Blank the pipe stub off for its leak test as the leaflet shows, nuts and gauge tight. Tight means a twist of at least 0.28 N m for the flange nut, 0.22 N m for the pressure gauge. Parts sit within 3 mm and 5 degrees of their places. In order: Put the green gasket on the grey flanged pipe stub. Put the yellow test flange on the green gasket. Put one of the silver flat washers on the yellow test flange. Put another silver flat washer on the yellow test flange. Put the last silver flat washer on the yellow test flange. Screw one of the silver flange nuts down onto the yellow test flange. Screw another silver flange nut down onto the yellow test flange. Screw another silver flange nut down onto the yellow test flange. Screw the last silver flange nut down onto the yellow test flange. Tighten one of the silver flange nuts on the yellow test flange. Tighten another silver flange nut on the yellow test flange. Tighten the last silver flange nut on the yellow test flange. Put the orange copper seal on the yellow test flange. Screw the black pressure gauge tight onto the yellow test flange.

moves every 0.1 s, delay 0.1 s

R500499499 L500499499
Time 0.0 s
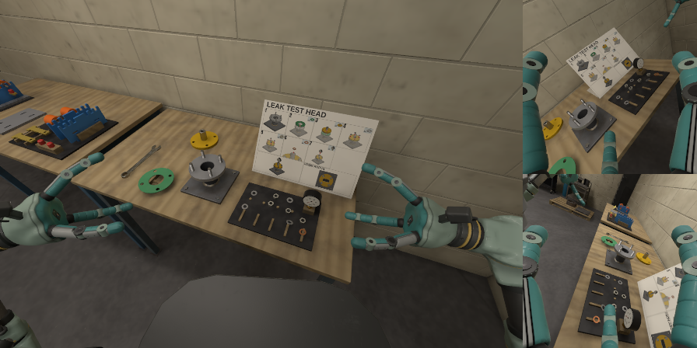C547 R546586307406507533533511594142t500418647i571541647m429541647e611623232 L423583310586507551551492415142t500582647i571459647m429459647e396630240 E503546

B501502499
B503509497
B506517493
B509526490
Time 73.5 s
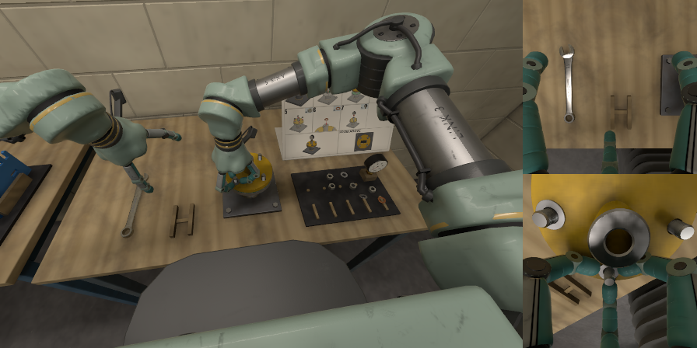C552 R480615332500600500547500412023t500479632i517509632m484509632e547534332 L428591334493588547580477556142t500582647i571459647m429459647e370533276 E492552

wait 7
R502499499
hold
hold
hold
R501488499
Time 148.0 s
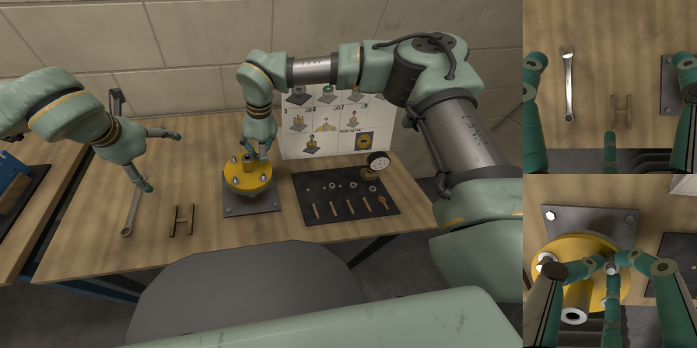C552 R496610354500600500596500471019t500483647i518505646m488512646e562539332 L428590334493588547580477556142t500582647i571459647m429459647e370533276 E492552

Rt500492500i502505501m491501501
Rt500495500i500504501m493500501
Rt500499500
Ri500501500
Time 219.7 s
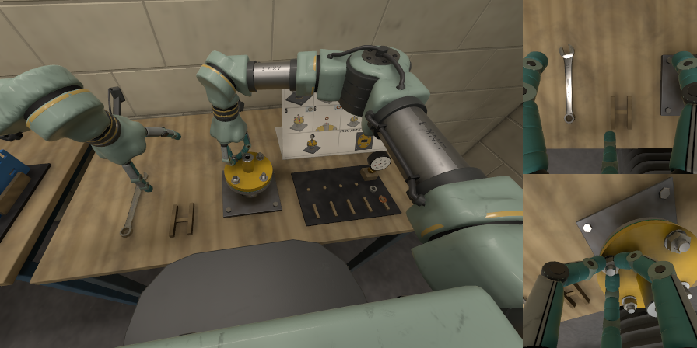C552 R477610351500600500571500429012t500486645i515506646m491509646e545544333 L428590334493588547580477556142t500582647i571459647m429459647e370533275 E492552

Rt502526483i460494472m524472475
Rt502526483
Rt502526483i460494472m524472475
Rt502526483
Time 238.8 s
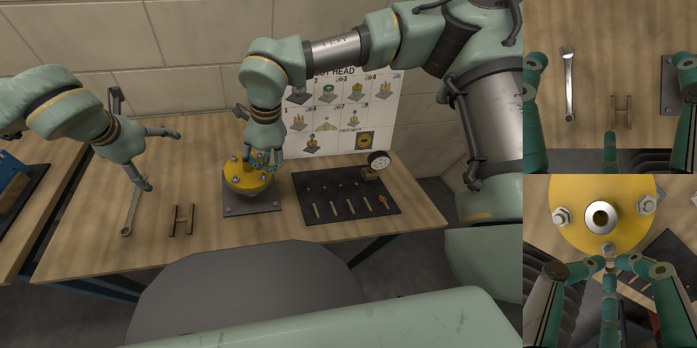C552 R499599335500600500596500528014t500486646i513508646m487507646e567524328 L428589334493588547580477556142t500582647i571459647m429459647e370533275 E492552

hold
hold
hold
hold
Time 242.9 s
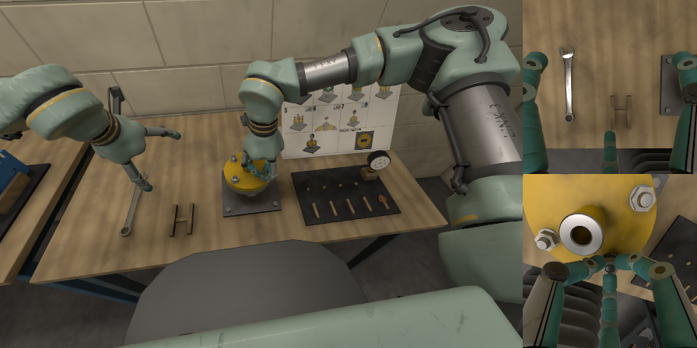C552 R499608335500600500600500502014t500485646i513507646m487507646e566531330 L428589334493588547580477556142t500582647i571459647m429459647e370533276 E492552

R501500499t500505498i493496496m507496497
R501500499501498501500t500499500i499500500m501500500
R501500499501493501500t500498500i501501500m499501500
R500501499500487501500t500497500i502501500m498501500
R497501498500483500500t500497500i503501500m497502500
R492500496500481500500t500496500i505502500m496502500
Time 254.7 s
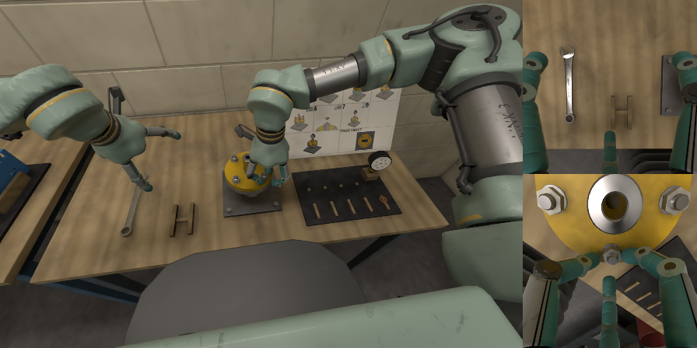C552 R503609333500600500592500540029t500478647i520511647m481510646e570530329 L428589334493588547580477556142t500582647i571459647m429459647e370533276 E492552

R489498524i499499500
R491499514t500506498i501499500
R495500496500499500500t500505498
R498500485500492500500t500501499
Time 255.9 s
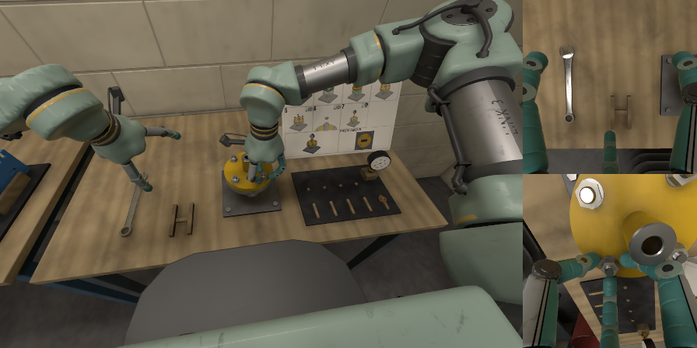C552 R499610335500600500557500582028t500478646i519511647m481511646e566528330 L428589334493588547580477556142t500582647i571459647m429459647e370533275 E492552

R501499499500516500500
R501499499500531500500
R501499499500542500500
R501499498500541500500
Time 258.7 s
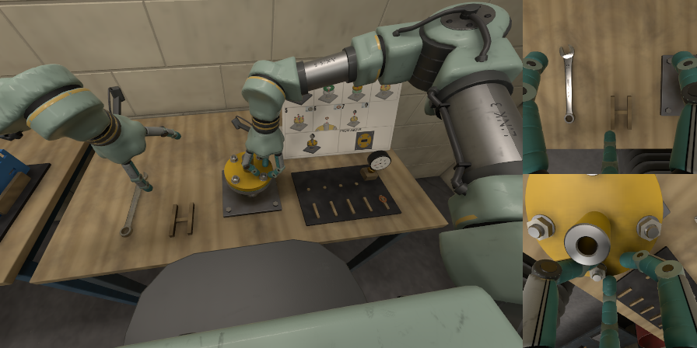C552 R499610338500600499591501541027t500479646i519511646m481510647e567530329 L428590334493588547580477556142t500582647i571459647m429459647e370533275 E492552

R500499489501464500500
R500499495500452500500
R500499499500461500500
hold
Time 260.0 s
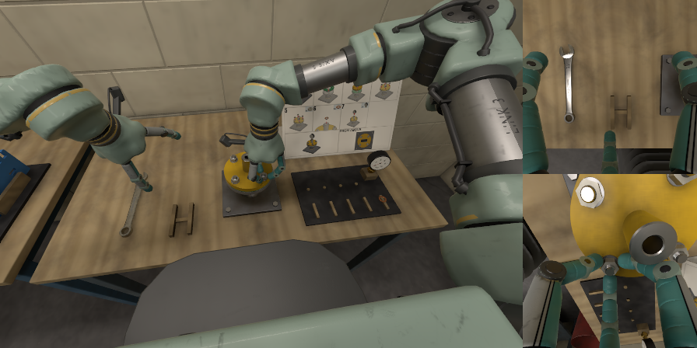C552 R499610335500600500557500582019t500483647i516509646m485509647e565528330 L428589334493588547580477556142t500582647i571459647m429459647e370533276 E492552

Rt500505500i496498500m505497499
Rt500499500i496497500m501499499
R501499499500502500500t500506496i493496496m508495495
R501499499500504500500t500517491i480488487m521487486
R501500499500508500500t500521488i476486483m526485482
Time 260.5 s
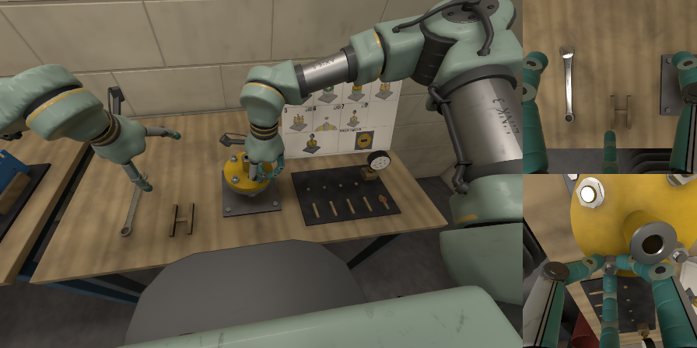C552 R499610335500600500557500582016t500484647i514508647m486508647e565528330 L428589334493588547580477556142t500582647i571459647m429459647e370533276 E492552

R501499499500512500500
R501499499500516500500m524485483
R501499499500517500500
R501499499500516500500t500521488i474488482m524483482
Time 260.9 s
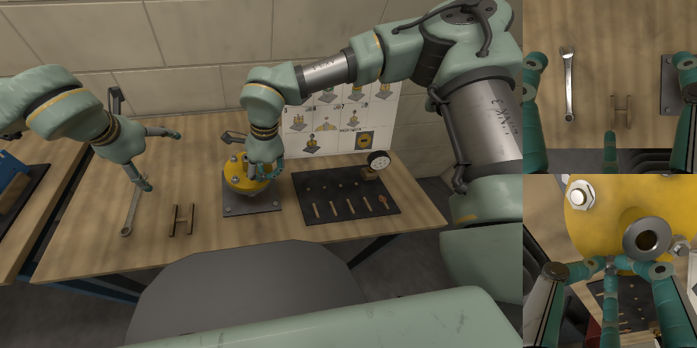C552 R499610335500600500570500572013t500486646i514506646m489508646e566529330 L428589334493588547580477556142t500582647i571459647m429459647e370533276 E492552

R501499499500515500500t500523487i471487479m526481479
R501499498500514500500t500526484i468485475m529479475
R501499498501513500500t500527483i466485473m530478474
R501499498501511500500m529478474
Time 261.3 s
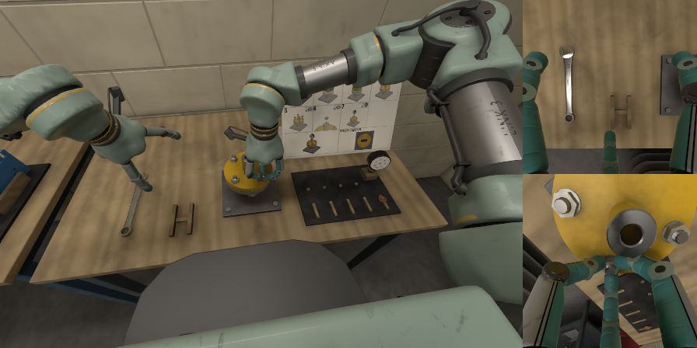C552 R499610335500600500582500557012t500486646i514506646m490508646e566529330 L428589334493588547580477556142t500582647i571459647m429459647e370533276 E492552

R501499499500509500500
R501499499500508500500
R501499499500507500500
R501499499500507500500
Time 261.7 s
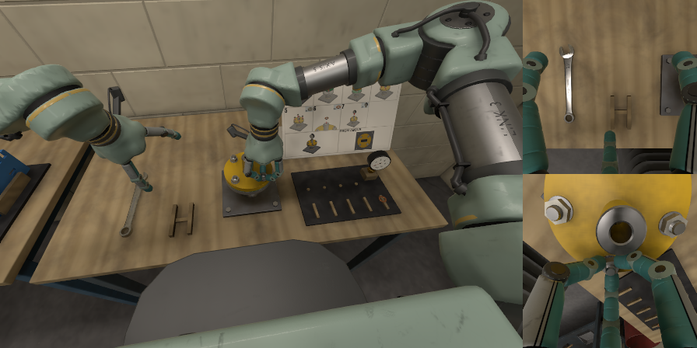C552 R499610335500600500588500548012t500486646i515506646m490509646e566530330 L428589334493588547580477556142t500582647i571459647m429459647e370533276 E492552

R501499499500507500500i465487473m528476474
R501499499500506500500
R501499499500504500500
R501499499500503500500
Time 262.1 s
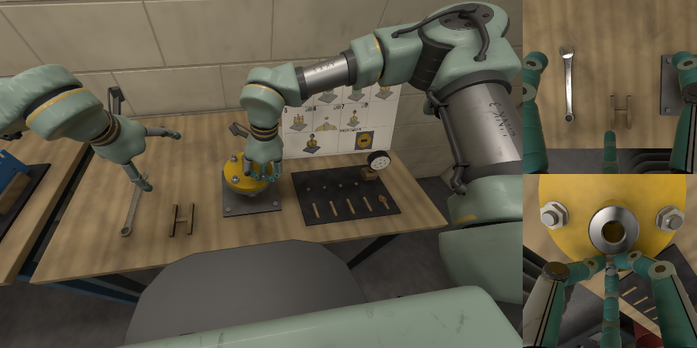C552 R499610335500600500591500541012t500486646i515506646m490509646e566530330 L428589334493588547580477556142t500582647i571459647m429459647e370533276 E492552

R501499499500503500500i464488473m527475474
R501499499500503500500
hold
R501499499500503500500
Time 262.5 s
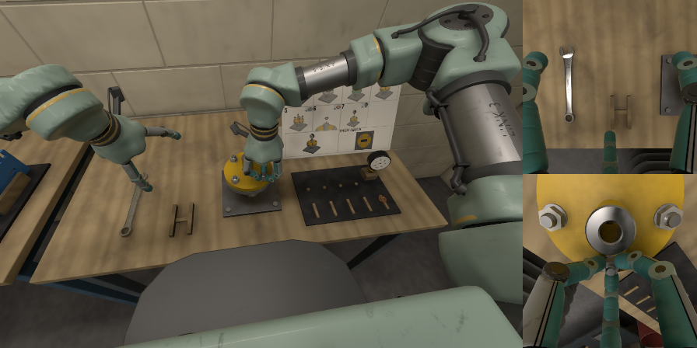C552 R499610335500600500592500539012t500486646i514506646m490508646e566530330 L428589334493588547580477556142t500582647i571459647m429459647e370533276 E492552

hold
R501499498500503500500
R501499498500503500500t501526483i464489472m526474474
hold
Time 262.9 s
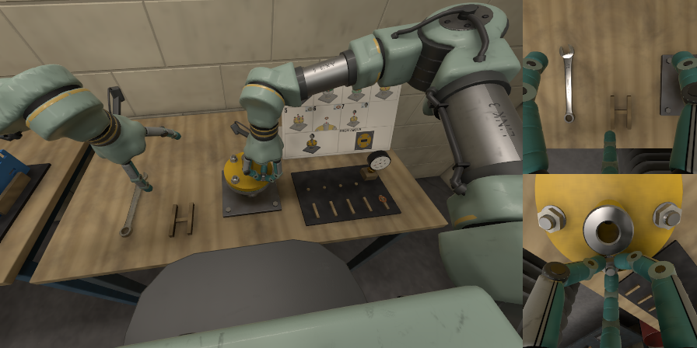C552 R499610335500600500593500537012t500486646i514506646m490508646e566530330 L428589334493588547580477556142t500582647i571459647m429459647e370533276 E492552

R501499499500503500500
hold
R501499499500503500500
R501499499500503501500
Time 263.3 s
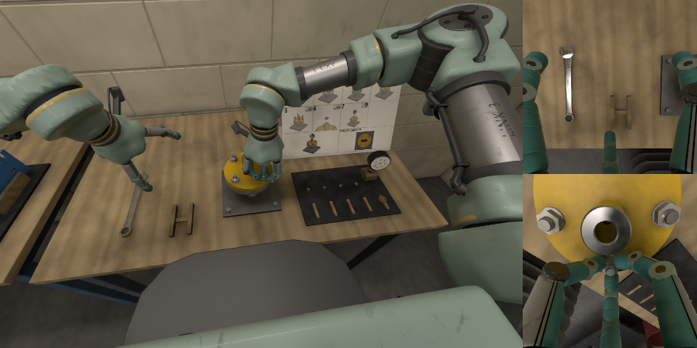C552 R499610335500600500594500534012t500486646i514506646m490508646e566530330 L428589334493588547580477556142t500582647i571459647m429459647e370533275 E492552

R501499499500503501500
R501499499500503500500t501526483i463490472m525473474
R501499499500503500500
R501499499500503500500t501526483m525472474
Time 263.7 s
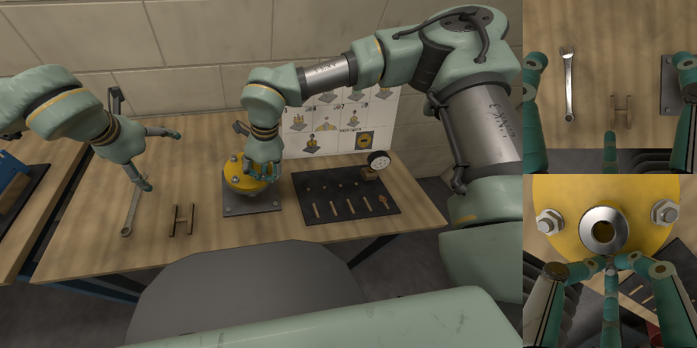C552 R499610335500600500595500531012t500486646i514506646m490508646e566531330 L428589334493588547580477556142t500582647i571459647m429459647e370533275 E492552

R501499498500503500500t501526483i462491472
R501499498500503500500t501526483
R501499498500503500500t501526484
R501499499500503500500t501526484
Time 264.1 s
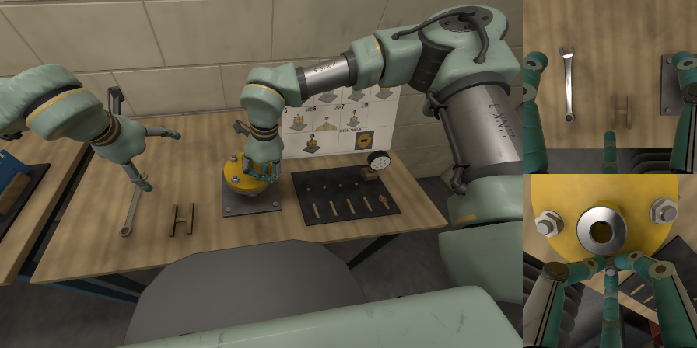C552 R499610335500600500596500529012t500486646i514506646m490508646e566531330 L428589334493588547580477556142t500582647i571459647m429459647e370533275 E492552

R501499499500504500500t501526483m524471474
Rt501526483
R501499499500499500500t502526483i461492471
Rt502526483
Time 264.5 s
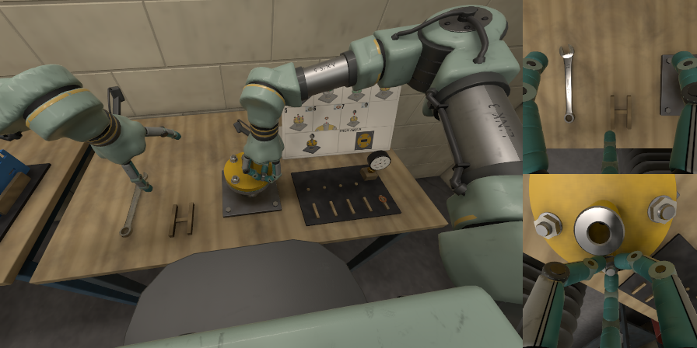C552 R499610335500600500596500527012t500486646i514506646m490508646e566531330 L428589334493588547580477556142t500582647i571459647m429459647e370533275 E492552

Rt502526483m524470474
Rt502526483
Rt502526483
R501499498500500500500t501515492i476495486m518485487
R501499498501497500500t500501499i497499499m502498499
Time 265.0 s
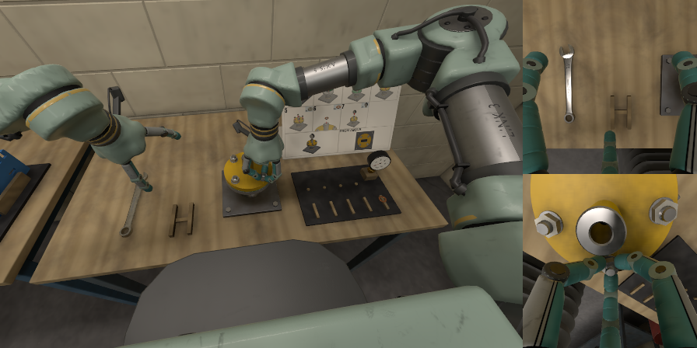C552 R499610335500600500596500529012t500486646i514506646m489508646e566531330 L428589334493588547580477556142t500582647i571459647m429459647e370533275 E492552

R501498499501494500500t500499500i501501500m499500500
R501498500501492500500t500497500i501501500m497500500
R501497500500489500500t500497500i502502500m497501500
R501498500500484500500t500493500i505504500m492503500
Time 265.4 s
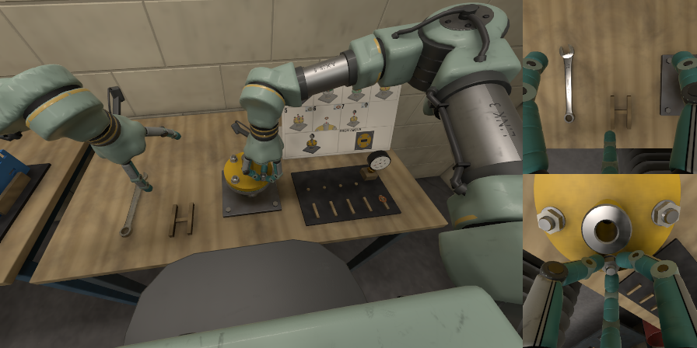C552 R499610335500600500593500537018t500483646i517507646m487510646e566530330 L428589334493588547580477556142t500582647i571459647m429459647e370533276 E492552

R501498500500480500500
R501499499500478500500i503503500m494502500
R500499499500482500500
R500499499500489501500i500501500
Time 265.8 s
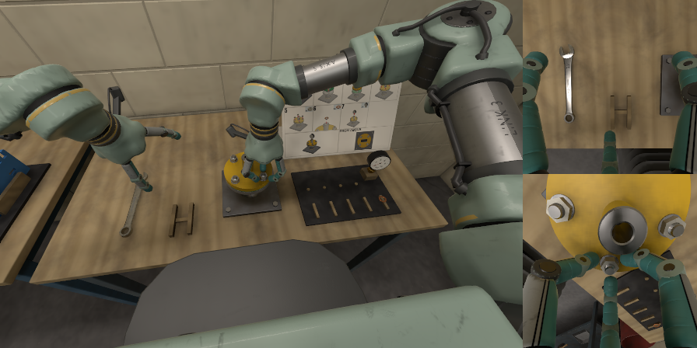C552 R499609335500600500581500559031t500477646i521511646m480512646e566529330 L428589334493588547580477556142t500582647i571459647m429459647e370533276 E492552

hold
Rt500499500
hold
hold
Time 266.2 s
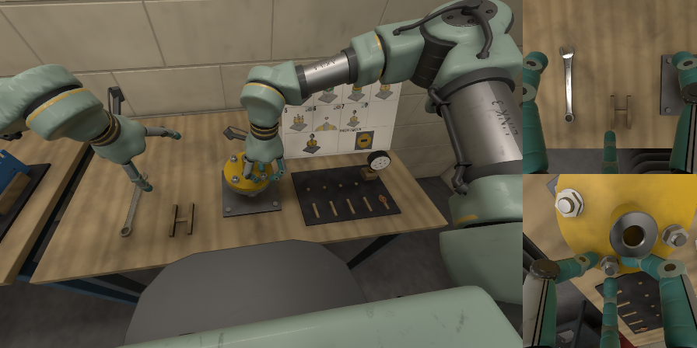C552 R499609335499600500577500564032t500476646i521512646m479513646e566529330 L428589334493588547580477556142t500582647i571459647m429459647e370533276 E492552

Rt500504500i496498500m503497500
hold
Rt500504500i496498500m504497500
Rt500504500i496498500m504498500
Rt500504500i496498500m504498500
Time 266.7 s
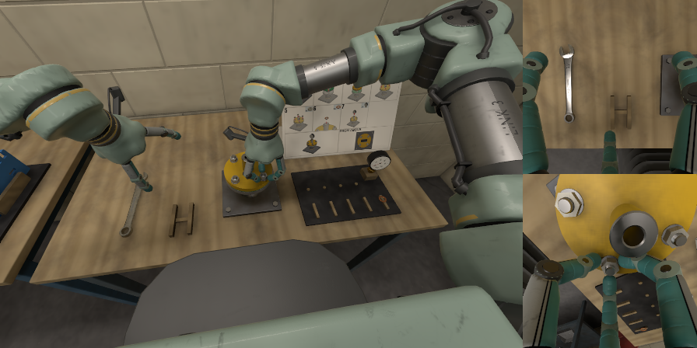C552 R499609335499600500577500564022t500481646i517509647m483509646e566529330 L428589334493588547580477556142t500582647i571459647m429459647e370533276 E492552

Rt500504500i496498500m504498500
Rt500504500i496498500m504498500
Rt500502501i500500499m500501500
Rt500508496i488493493m512493493
Rt500518489i475486483m524486483
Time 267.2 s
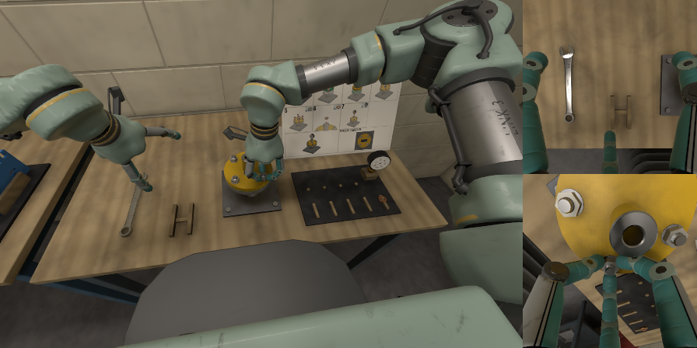C552 R499609335499600500577500563017t500484647i515508647m485509647e566529330 L428589334493588547580477556142t500582647i571459647m429459647e370533276 E492552

Rt500526482i467481472m533481472
Ri468481474m532482474
R502498498500501500500t500524484
R502498498500504500500
R502499498500508500500
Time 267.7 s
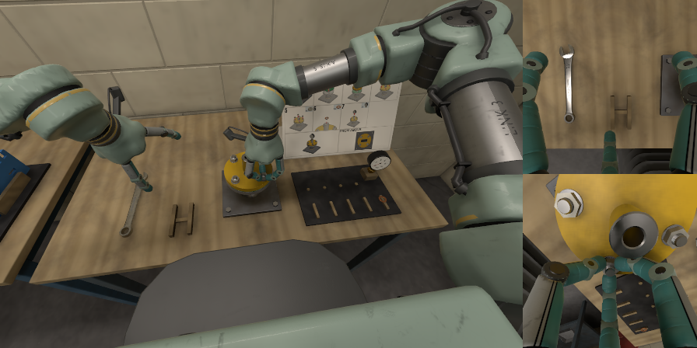C552 R499610335499600500578500563012t500486645i512508645m487507645e566529330 L428589334493588547580477556142t500582647i571459647m429459647e370533275 E492552

R502499498500512500500
R502499498500515500500
R502499498500516500500
R501499498500515500500
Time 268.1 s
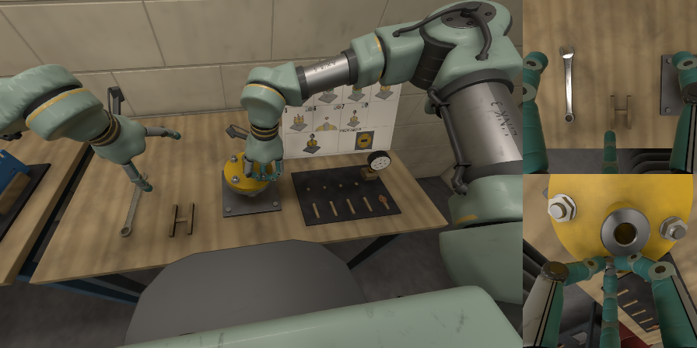C552 R499610335500600500586500550012t500486645i514506646m489508645e566530330 L428589334493588547580477556142t500582647i571459647m429459647e370533275 E492552

R501499498500513500500i467485474m528481476
R501499498500511500500
R501499498500509500500
R501499498500508500500i465487474m526478477
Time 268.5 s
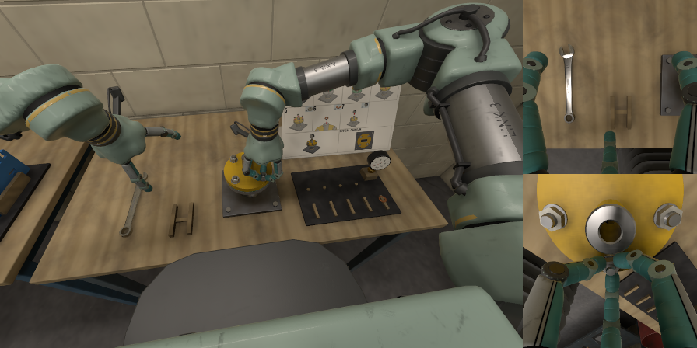C552 R499610335500600500593500536012t500487645i515504646m491510645e566530330 L428589334493588547580477556142t500582647i571459647m429459647e370533275 E492552

R501499499500507500500
R501499499500506500500i463488474m524477477
R501499499500506500500
R501499499500507500500i463490474m523476477
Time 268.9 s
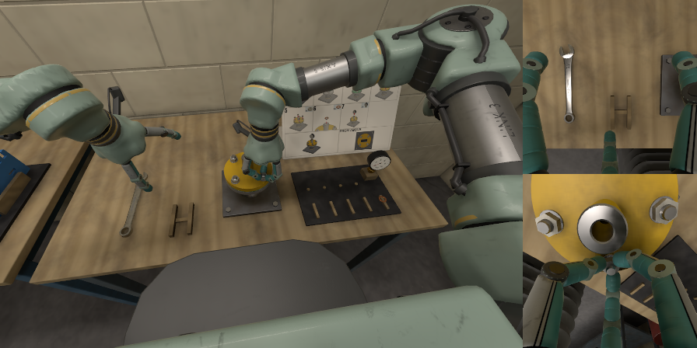C552 R499610335500600500596500528012t500486645i516503646m492510645e566531330 L428589334493588547580477556142t500582647i571459647m429459647e370533276 E492552

R501499499500507500500
R501499499500507500500t501524485i462491474m523475477
R501499499500507500500
R501499499500506500500t501524485i461492473m522473477
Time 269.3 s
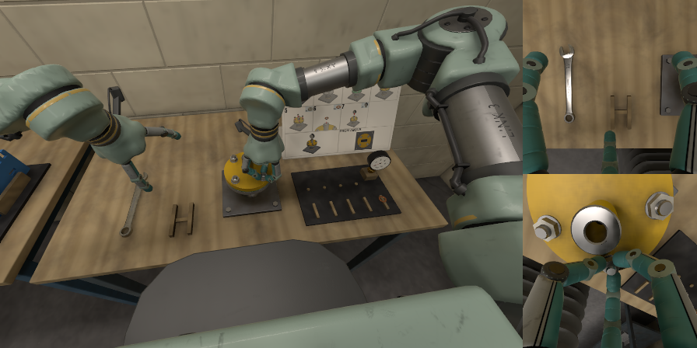C552 R499610335500600501598500520013t500487645i516503646m492511645e566531330 L428589334493588547580477556142t500582647i571459647m429459647e370533276 E492552

R501499499500505500500
Rt501524485i461493473m521472477
R502499499500503501500t501524485i460494473m521471477
R502499499500503501500t501524485
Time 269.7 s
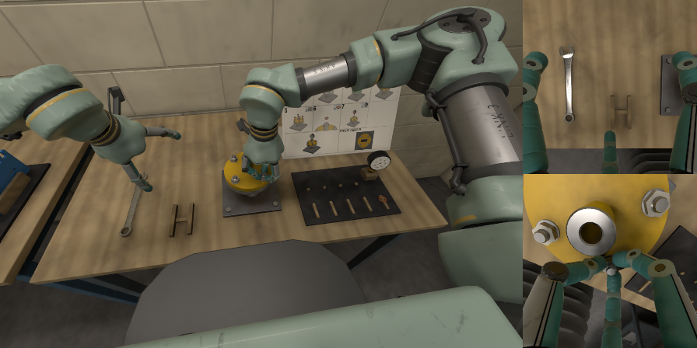C552 R499610335500600501599500516013t500487645i516503646m492511645e566531330 L428589334493588547580477556142t500582647i571459647m429459647e370533276 E492552

Rt501524484m520470476
R501499499500503500500t502524484i459495472m520469476
R501499499500504500500t502524484
R501499499500504500500t502524485i459496472m520469476
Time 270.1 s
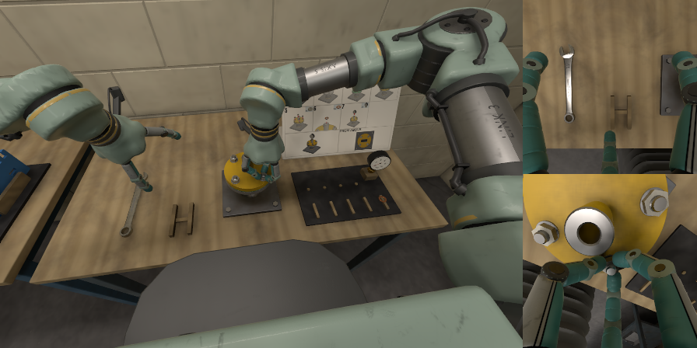C552 R499610335500600501599500513013t500486645i516503646m492511645e567531330 L428589334493588547580477556142t500582647i571459647m429459647e370533276 E492552

R502499499500504500500t502524485m519468476
Rt502524485i458497472
R502499499500503500500t502524484m519467475
R502499499500504500500t502524484
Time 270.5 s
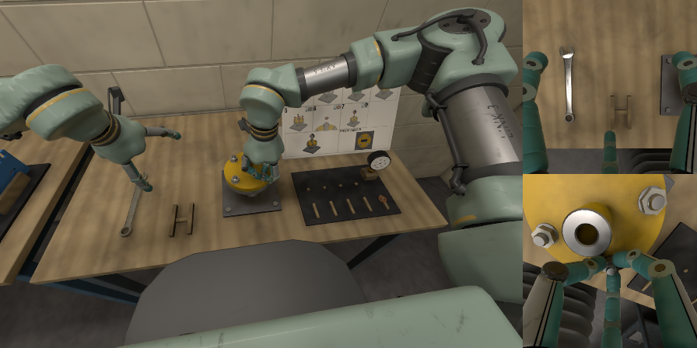C552 R499610335500600501599500511013t500486645i516503646m491510645e567532330 L428589334493588547580477556142t500582647i571459647m429459647e370533276 E492552

Rt502524484i458498471m519467475
R501499499500500500500t502524484i457498471m519466475
Rt503524484i457499471
Rt503524484m518466474
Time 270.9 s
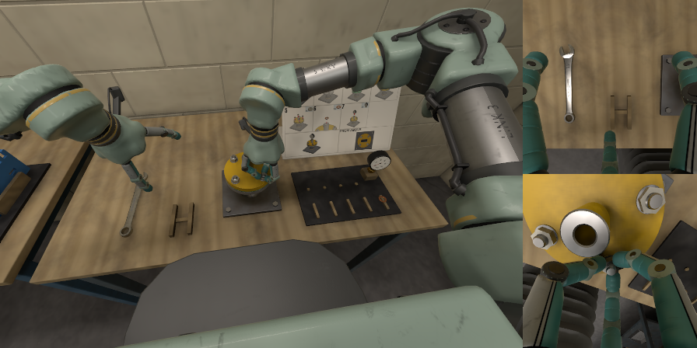C552 R499610335500600501599500510013t500486645i516504646m491510645e566531330 L428589334493588547580477556142t500582647i571459647m429459647e370533276 E492552

Rt503524484i457499471m519465474
Rt503524485
Rt502521487i461495473m521471476
R503499497499499500500t501508496i486494493m510498496
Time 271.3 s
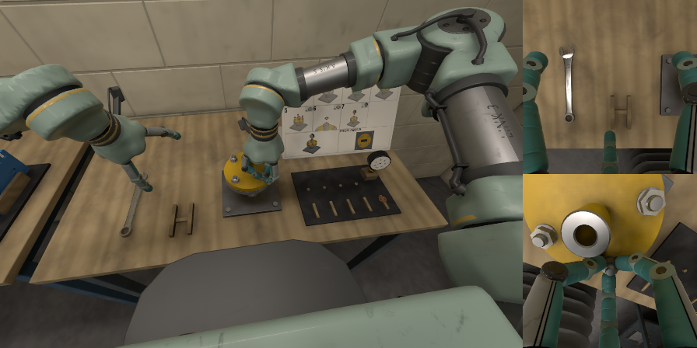C552 R498610336499600502599500511012t500488644i508513645m490488639e566531330 L428589334493588547580477556142t500582647i571459647m429459647e370533275 E492552

R505499492498496500500t500497501i508493501m500521506
R505498491499492500500t500495502i510494502m499521506
R505499494500491499500t500495501i509496501m498521506
R504500500500492500500t500494501i504499500m497518505
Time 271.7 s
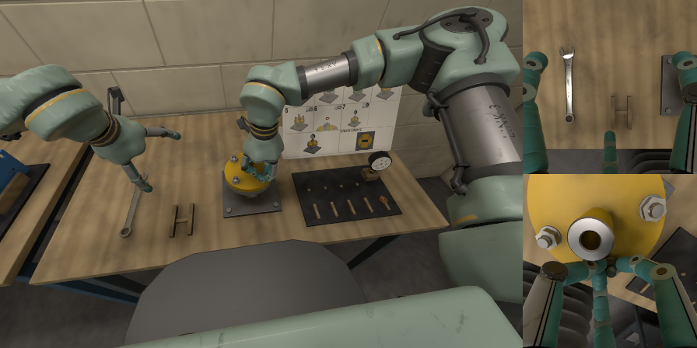C552 R499609334499600500599501515013t500486644i515510647m489493641e567531330 L428589334493588547580477556142t500582647i571459647m429459647e370532275 E492552

Rt500493501i504501499m491510502
Rt500493501i504503499m492505501
Rt500496501i502503500m494502501
hold
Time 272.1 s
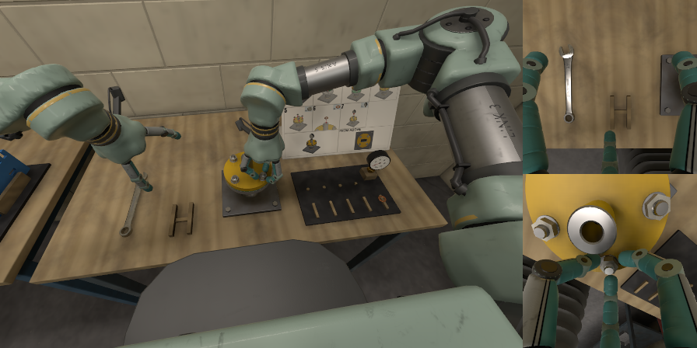C552 R499610335500600500598501522030t500477646i521510646m481512646e567531330 L428589334493588547580477556142t500582647i571459647m429459647e370533275 E492552

hold
hold
hold
R501499499
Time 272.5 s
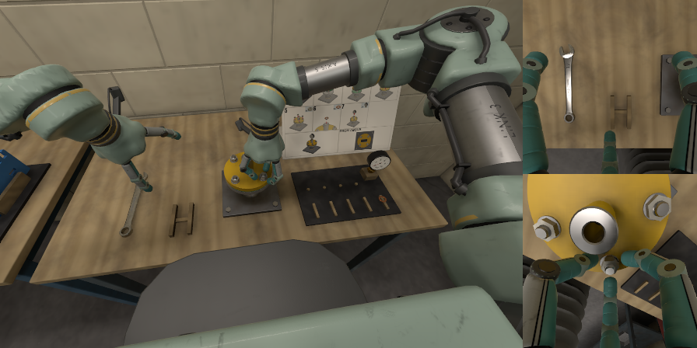C552 R499609335499600500598501522032t500476646i521511646m480512647e567531330 L428589334493588547580477556142t500582647i571459647m429459647e370533276 E492552

Ri500501500
hold
hold
R501488498
R501476499
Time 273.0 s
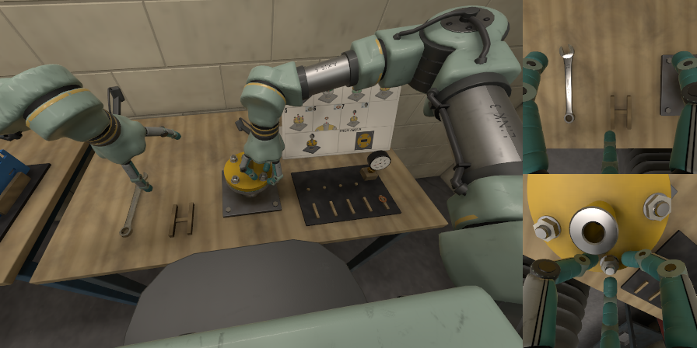C552 R499609335499600500598501522032t500476646i521512646m480512647e567531330 L428589334493588547580477556142t500582647i571459647m429459647e370533276 E492552

R500462502500501500500
R500457507500502499500
R497463523500505500500
R495478538500508500500
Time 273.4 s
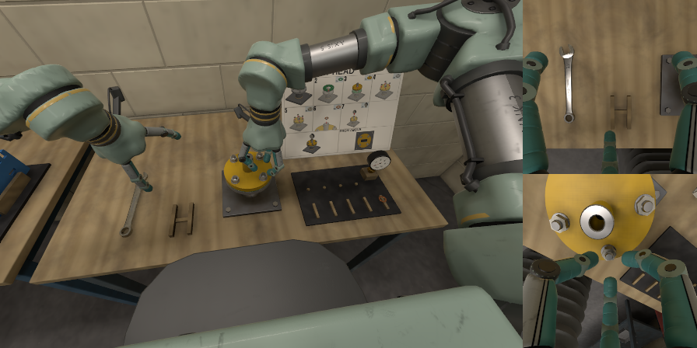C552 R499596337500600500598500520032t500476646i521512646m480512647e567522328 L428589334493588547580477556142t500582647i571459647m429459647e370533276 E492552

R495501543500510500500
R496518538500509499500
R498527526501506499500
R499525515501503500500
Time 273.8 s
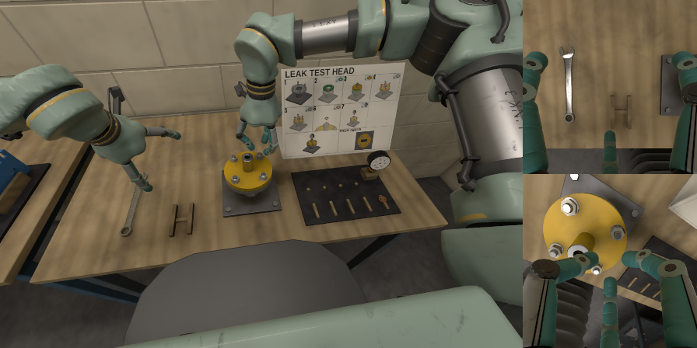C552 R497597351500600499600500509032t500476646i521512646m480512647e562526329 L428589334493588547580477556142t500582647i571459647m429459647e370533276 E492552

R500519505
R501514501
R501511499
R501511499
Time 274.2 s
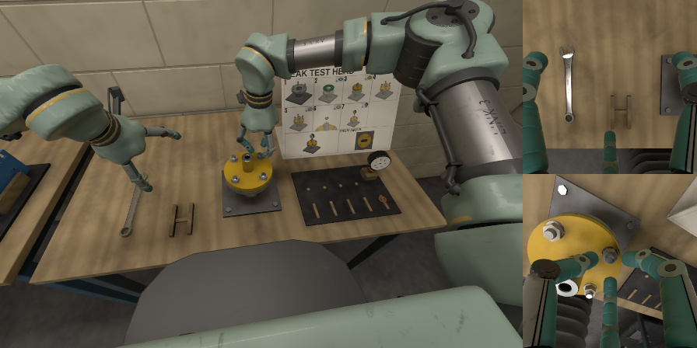C552 R496605354500600500600500508032t500476646i521512646m480512647e561530331 L428589334493588547580477556142t500582647i571459647m429459647e370533275 E492552

R501510499
R501510499
R501506499
hold
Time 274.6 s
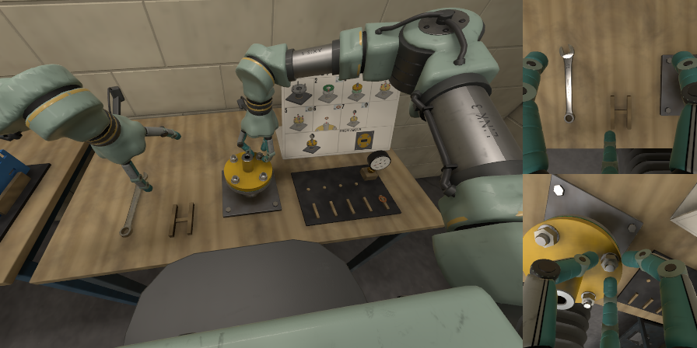C552 R496609354500600500600500508032t500476646i521512646m480512647e561533331 L428589334493588547580477556142t500582647i571459647m429459647e370533275 E492552

hold
hold
Rt500504500i496498500m504497500
hold
Rt500504500i496498500m504497500
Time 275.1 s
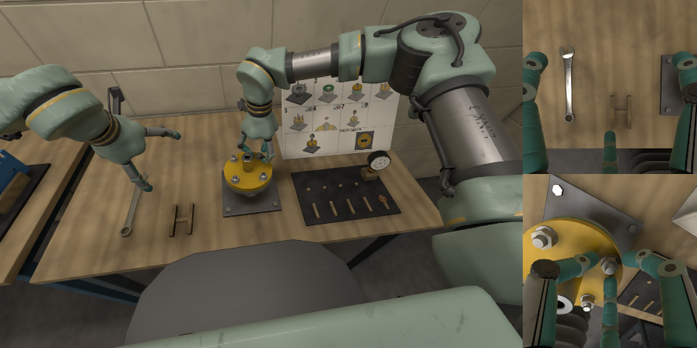C552 R496609354500600500600500508028t500478646i519511647m481511647e561533331 L428589334493588547580477556142t500582647i571459647m429459647e370533275 E492552

Rt500504500i496497500m504497500
Rt500504500i496497500m504497500
Rt500504500i496497500m505497500
Rt500500501i496498500m505497500
